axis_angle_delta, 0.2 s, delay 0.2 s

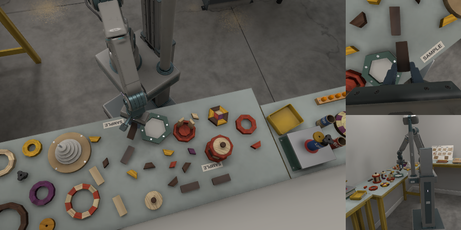R 228 314 109, 11 0 -99, 49 -87 6, 31. Base. Camera 364 645 1097, -28 -24 -93, -77 63 6

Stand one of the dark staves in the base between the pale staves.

position: -0.6 0.8 0.7; rotation: -0.18 0.62 0.76 17.8; gripper: 1.8
base: 0.0 0.0 0.0
